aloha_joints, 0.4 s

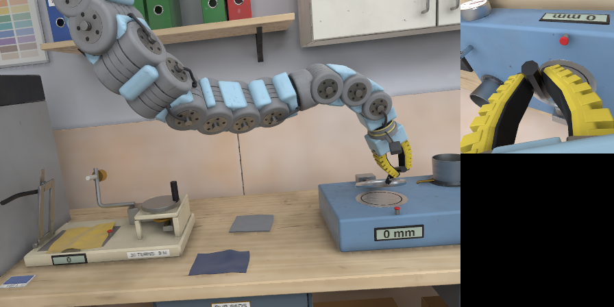R joints 8 10 -28 16 -32 -26 83, 702 352 231, 35 36 -87, -85 -27 -45, 14. Torso joints 528. Base. Camera 507 -645 517, -24 95 -21, 97 22 -11
[0.141, 0.172, -0.489, 0.277, -0.564, -0.450, 1.455, 0.15, 0.528, 0.000, 0.000, 0.000]

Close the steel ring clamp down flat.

[0.180, 0.155, -0.445, 0.246, -0.511, -0.383, 1.527, 0.11, 0.528, 0.000, 0.000, 0.000]
